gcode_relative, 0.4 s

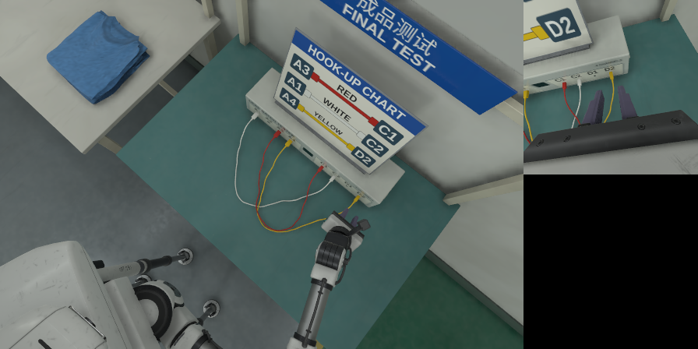R 842 -63 159, 65 22 -72, 33 -94 1, 26. Base. Camera 561 1 1141, 11 19 -98, 87 -50 0

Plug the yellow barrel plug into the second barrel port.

G91 G1 X-17.0 Y-6.6 Z19.1 A0.3 B-0.3 C-0.1 S25.9
